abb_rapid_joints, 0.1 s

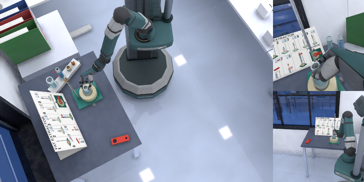R joints 53 24 134 -42 69, 419 -421 131, 82 -17 -55, -20 -98 0, 14, tips 14 27 124, 15 67 125, 7 45 62. Torso joints 489. Base. Camera 1115 -110 1959, -33 1 -94, 8 100 -1
MoveAbsJ [53.4,24.1,133.7,-41.9,68.6], vmax, fine, tool0;
g_MoveTo 14.1;
Set_thumb [14.2,26.7,124.1];
Set_index [14.7,66.9,125.1];
Set_middle [6.5,44.8,62.3];
Set_torso [489.4];
Set_base [0.0,0.0,0.0];

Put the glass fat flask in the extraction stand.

MoveAbsJ [53.3,25.1,133.6,-42.9,68.7], vmax, fine, tool0;
g_MoveTo 0.0;
Set_thumb [16.3,49.6,117.1];
Set_index [18.4,44.1,117.2];
Set_middle [6.5,44.8,62.2];
Set_base [0.1,0.0,0.0];
